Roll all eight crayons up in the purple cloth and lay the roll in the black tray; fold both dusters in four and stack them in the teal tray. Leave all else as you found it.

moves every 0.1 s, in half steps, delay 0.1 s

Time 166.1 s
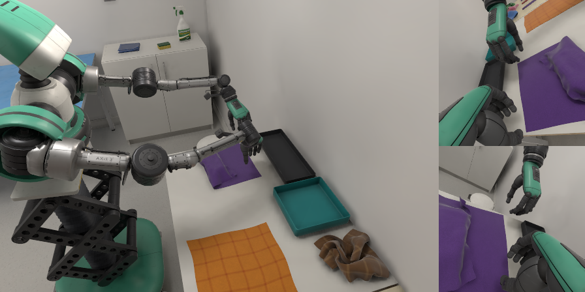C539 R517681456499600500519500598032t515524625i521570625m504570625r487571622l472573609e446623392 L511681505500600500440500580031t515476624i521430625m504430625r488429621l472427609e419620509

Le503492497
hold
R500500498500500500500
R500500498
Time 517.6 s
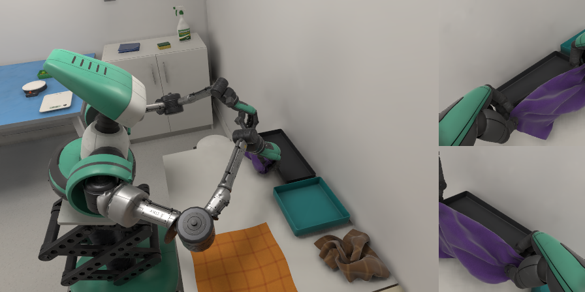C539 R535681446495599516596500528000t516543623i521558626m504556624r488551621l473553609e476653357 L522672491503598483402500482000t516454621i520441625m505443624r488447622l473445610e436666540

hold
hold
R500498500
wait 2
R492502498e497494493 L488506497
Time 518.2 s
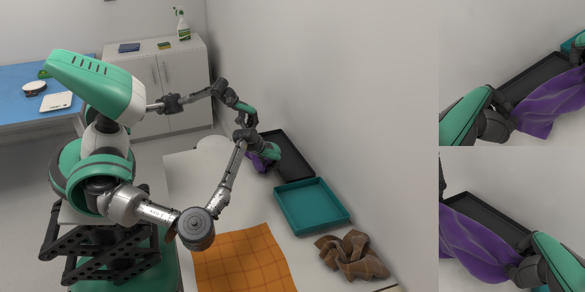C539 R535680446495599516596500528000t516543623i521558626m504556624r488551621l473553609e476653357 L522672491503598483402500482000t516454621i520441625m505443624r488447622l473445610e436666540

R486508497 L479514495
R482510496 L474518496
R482512496 L474518496
R485510494 L474518496
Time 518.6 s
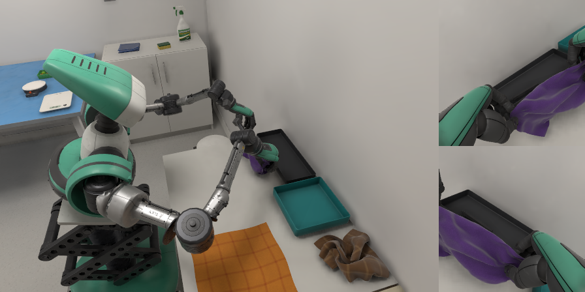C539 R533682446495599516596500528000t516543623i521558626m504556624r488551621l473553609e475653355 L518675490503598483402500482000t516454621i520441625m505443624r488447622l473445610e433667542

R484510496 L475518494
R482512496 L475516494
R482512496 L475518494
R482510496 L475518494
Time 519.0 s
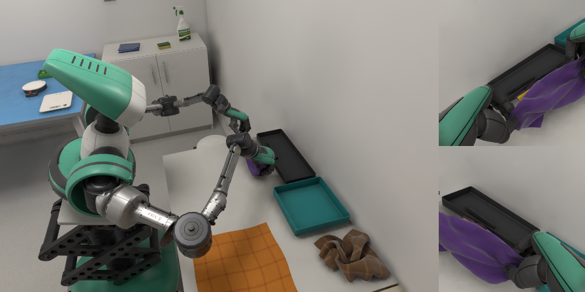C539 R529684445496599516596500528000t516543623i521558626m504556624r488551621l473553609e474654353 L513679489503598483402500482000t516454621i520441625m505443624r488447622l473445610e430670544

R484508496 L475518494
R484508496 L477516494
R484510496 L477516494e485502511
R482510496 L476516496
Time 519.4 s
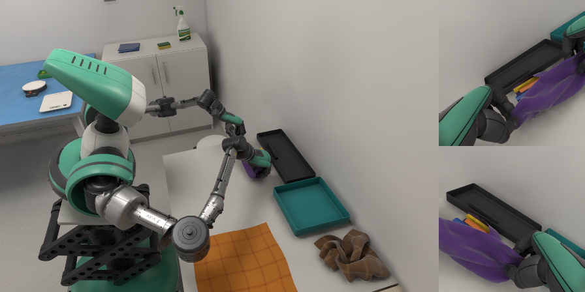C539 R526687444496599516596500528000t516543623i521558626m504556624r488551621l473553609e473655351 L507683487503598483402500482000t516454621i520441625m505443624r488447622l473445610e426673546

R482510496 L477516494
R482508496 L477518494
R484508496 L477516494
L484510496
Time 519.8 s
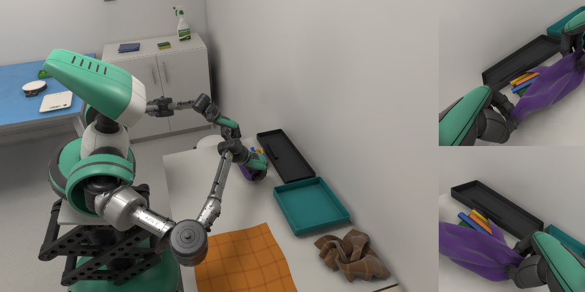C539 R523689443496599516596500528000t516543623i521558626m504556624r488551621l473553609e471656349 L503686487503598483402500482000t516454621i520441625m505443624r488447622l473445610e422674548

hold
hold
hold
R496504501 L496504501
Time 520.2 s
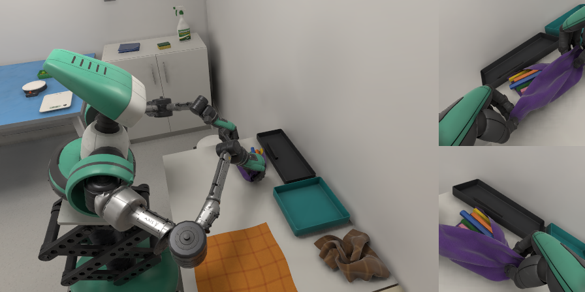C539 R521690443496599516596500528000t516543623i521558626m504556624r488551621l473553609e471657348 L500688486503598483402500482000t516454621i520441625m505443624r488447622l473445610e421674549

R491508502 L491510502
R489510502 L489512504
R489508502 L489512502
R491508502 L489512502
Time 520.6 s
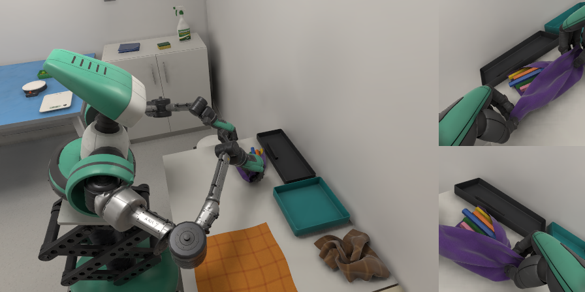C539 R520691443495599516596500528000t516543623i521558626m504556624r488551621l473553609e471657348 L499690486503598483402500482000t516454621i520441625m505443624r488447622l473445610e419675550

R491510502 L489512502
R491510502 L489514504
R491510502 L489512502
R494506501 L494506501
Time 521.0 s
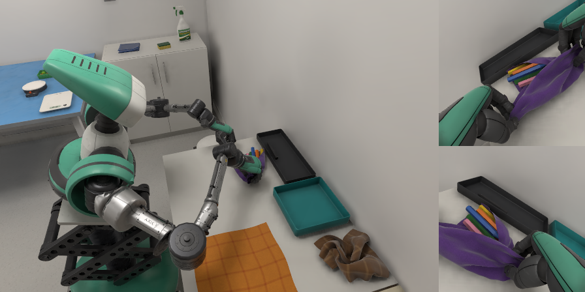C539 R518693444496599516596500528000t516543623i521558626m504556624r488551621l473553609e471658348 L497693487503598483402500482000t516454621i520441625m505443624r488447622l473445610e417676551

hold
hold
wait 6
Rt500507497i500493497m500499499r500501500l499501500 Lt502485493i500515495m500505498r500499500l499499500
Rt500497500i500500499m500505501r499508501l499507501 Lt500499499i501505498m500498500r500492500l499493500
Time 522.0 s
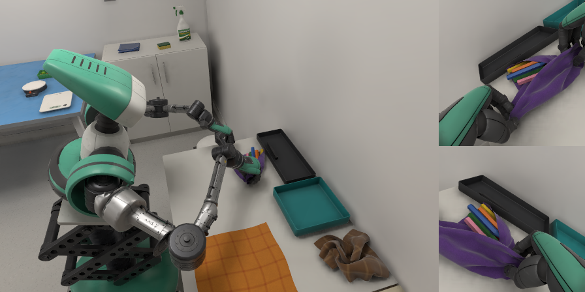C539 R517694444495599516596500528000t516542623i521558626m504556624r488551621l473553609e470658348 L496694487503598483402500482000t516454621i520441625m505443624r488447622l473445610e416676551

Rt499485501i500510500m500513501r500515501l500512500 Lt499516503i501493500m500490501r500485500l498486500
Rt499480502i500514500m500515501r500518500l500516500 Lt499523503i501488500m500486501r500489499l500484500
Rt500483501l500511499 Lt499523503i500487501r500490500
Rt500492500l500509499 Lt500512501i500493500r500494500l501494499
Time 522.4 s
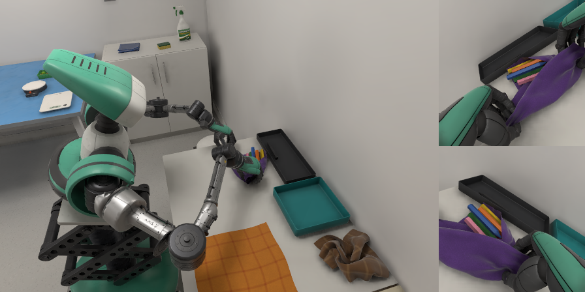C539 R517694444495599516596500528026t515527624i521568626m504569625r487568622l472568610e470658348 L496694487503598483402500482024t515471624i521433625m504431625r488434621l471430610e416676551

Lt500504500r500495500
Rr500501500
hold
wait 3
R498494500t500497500i500503500m500503500r500503500l500503500 L500494500t500503500i500497500m500497500r500497500l500497500
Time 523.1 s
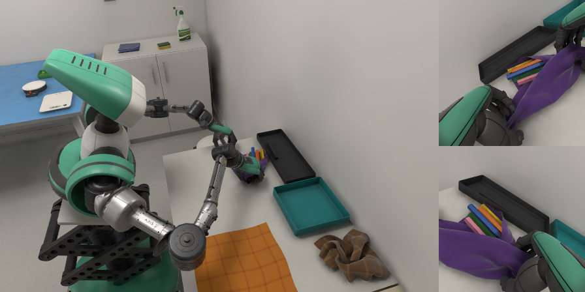C539 R517694444495599516596500528034t515522624i521571625m504572625r487572622l472574609e470658348 L496694487503598483402500482035t515478624i521428625m504428625r487428621l472426609e416676551

R498486500 L500486502
R500478498 L500478502
R500474498 L498476501
R499474496500496500500e499482494 L497474503502504500500
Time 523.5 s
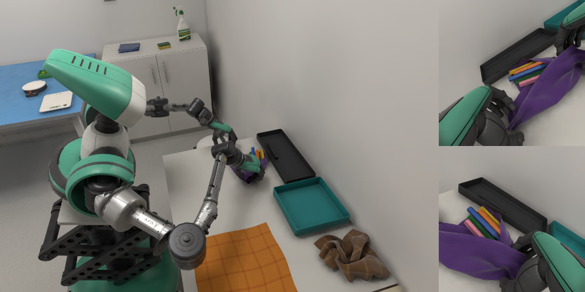C539 R517692444496599516596500528040t515520624i521574625m504574625r487575622l472577609e471658348 L496692487503598483402500482040t515481624i521426625m504426625r487425621l472423609e417675551

R496472489498486500500 L492474506504514499500
R494470482496478499500 L490472508504522499500
R492470480495474497500 L488470507506526499500
R494470480495474497500 L488470507506526499500
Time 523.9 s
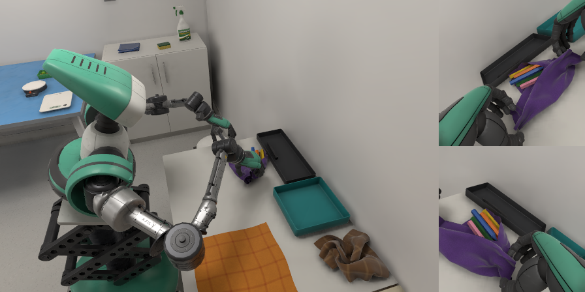C539 R517686442495599514593500537040t515520624i521574625m504575625r487575622l472577609e470654345 L495686489502599485400500492040t515481624i521426625m504425625r487425621l472423609e416673552

R494470482494474499500 L488472507506526501500
R494470482494476499500 L490470508506526501500
R492472482497476497500 L490470508506524499500
R493476484497480497500 L490476506504520499500
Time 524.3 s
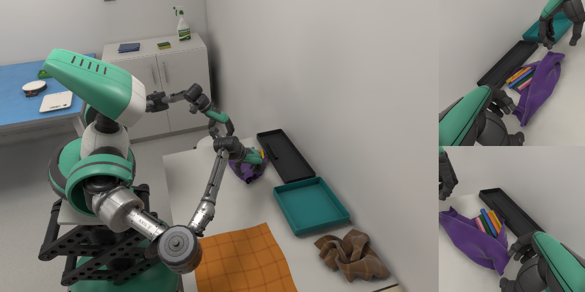C539 R515679437495600508583500556040t515520624i521574625m504575625r487575622l472577609e468652342 L492679491499600490401500514040t515481624i521426625m504425625r487425621l472423609e415669554

hold
hold
R500500500
R500498500500498500500
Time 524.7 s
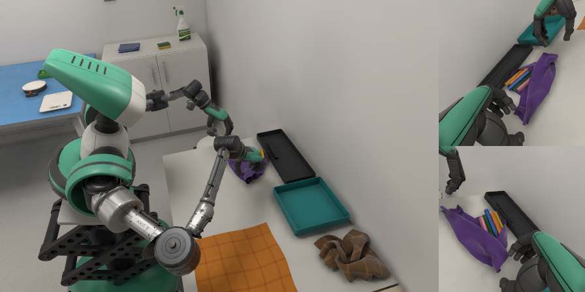C539 R514677435495600507579500562040t515520624i521574625m504575625r487575622l472577609e467651340 L491677491499600492402500520040t515481624i521426625m504425625r487425621l472423609e415668555

hold
R500500500500500500500
hold
hold
hold
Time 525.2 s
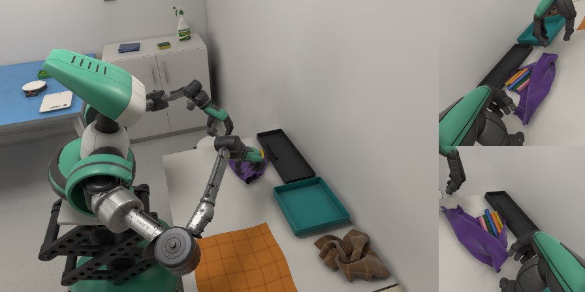C539 R515677435495600507578500562040t515520624i521574625m504575625r487575622l472577609e467651341 L491677491498600491402500520040t515481624i521426625m504425625r487425621l472423609e415668555

R498502500
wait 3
Rt500499500i500501500
Rt500493502i500508502m500504501r500502500
Rt500482502i500518502m500514502r500509501l500505500
Rt500474500i500526499m500524501r500519502l500514499
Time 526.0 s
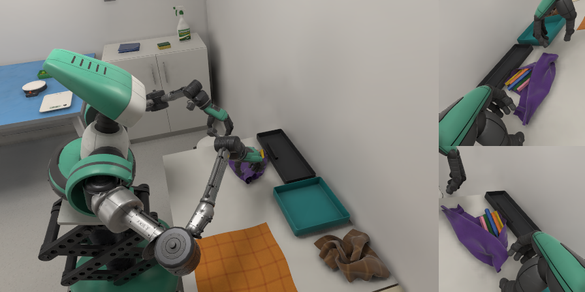C539 R514677435495600507578500562041t515519624i521575626m504575625r487575622l472577609e466651340 L491677491498600491402500520040t515481624i521426625m504425625r487425621l472423609e415668555

Rt500476497m501525499r500522500l500519497
Ri500513497m501518498r500522498l500521493
Rm500509498
hold
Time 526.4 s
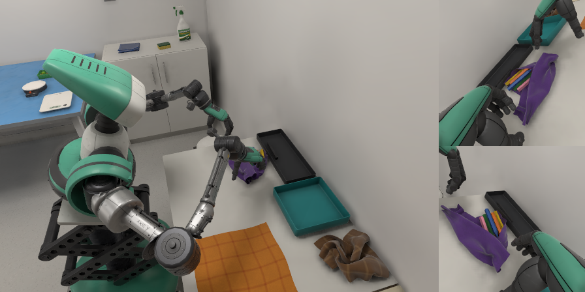C539 R514677435495600507578500562096t515490624i522603625m504603626r487599623l472597606e466651340 L491677491498600491402500520040t515481624i521426625m504425625r487425621l472423609e415668555

hold
R503498495500486498500t500504501i499495501m500495500r500494500l500478507 L508504500502514500500t500499500r500503500l501503500
R504498491499474498500t500510501i499490501m500489500r500488500 L516508500504528499500t500492499i500503499m500502499
R505500489497468497500t500513501i500488500m500487500r500487500l501482505 L520510501505532497500t500498500i500502500m500503500r500502500
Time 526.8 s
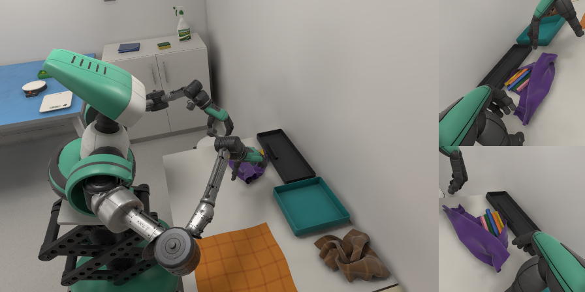C539 R515677435495600506576499565096t515489623i521604625m504605625r487605621l472599604e466651340 L491677491498600492403500524040t515481624i521426625m504425625r487426621l472424609e415668555

R504500491497468495500t500513500i500492499m500488500r500487500l501491501 L520512503503532497500t500495500i500502500m500502500r500501500
R504498491499468496500t500512500i500492499m500488500r500487500 L520512503502532499500t501486497i500507499m500504499
R504498491499468498500t500512500i500489500m500488500r500487500l500496500 L520510501505532497500t500499500i500501500m500501500
R504500491497468497500t500512500i500487500m500488500r500488500 L521510499505532497500t500505501
